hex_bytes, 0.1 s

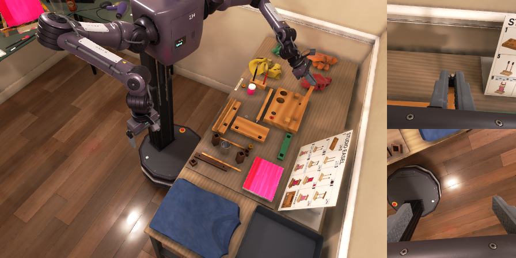R -161 853 610, 0 100 0, -70 0 -72, 110. L 632 889 988, 71 59 -38, -48 2 -88, 8. Base. Camera 2000, 3 80 61, 100 -3 0

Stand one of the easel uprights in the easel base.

8008008008008008000008077F479C7EC7918C9C84800800800
